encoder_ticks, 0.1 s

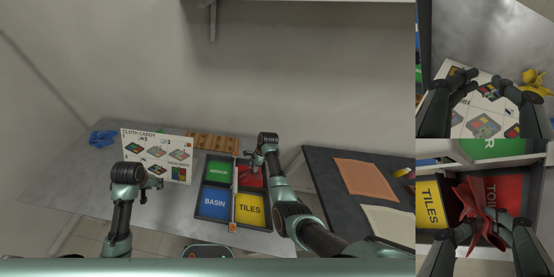R joints 23 5 75 10 -104 10, 518 -250 901, -11 9 -99, 98 -17 -12, 0, tips 0 -8 145, 12 7 146, -12 8 146. L joints -9 4 130 4 -109 -77, 385 247 986, 21 0 -98, -17 98 -4, 20, tips 0 19 146, 12 -18 146, -12 -18 146. Torso joints 851. Base. Head 0 49. Camera 132 0 1610, 66 0 -75, 0 -100 0
2314,2100,2899,2157,862,2162,0,0,-8,145,12,7,146,-12,8,146,1943,2095,3531,2095,809,1170,20,0,19,146,12,-18,146,-12,-18,146,851,0,0,2048,2048,2601

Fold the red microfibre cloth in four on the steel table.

2261,2067,3023,2076,814,2161,0,0,2,140,12,-3,142,-12,1,143,1943,2095,3530,2095,809,1170,20,0,19,145,12,-18,146,-12,-18,146,851,0,0,2048,2048,2602
